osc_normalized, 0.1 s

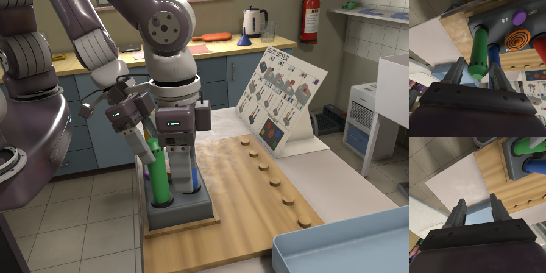R 379 -279 262, 0 0 -100, 27 96 0, 54. L 338 -104 217, 33 -17 -93, 46 89 0, 60. Base. Camera 333 -693 538, 17 87 -46, 97 -23 -7

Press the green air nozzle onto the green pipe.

[0.000, 0.000, 0.000, 0.000, 0.000, 0.000, -0.16, -0.002, 0.002, 0.059, 0.000, 0.000, 0.000, -0.28, 0.000, 0.000, 0.000]
